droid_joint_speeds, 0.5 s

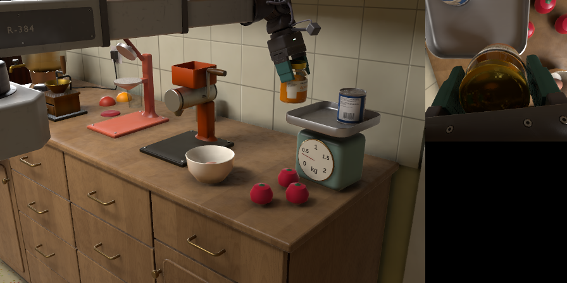R joints 10 170 178 -21 -85 78, 791 -200 286, 2 -37 -93, -100 -6 0, 69. Torso joints 896. Camera -239 -869 554, 68 64 -35, 68 -73 -1

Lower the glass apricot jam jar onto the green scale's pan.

[0.15, 0.008, 0.007, 0.05, 0.15, -0.40, 0.37, -0.001]
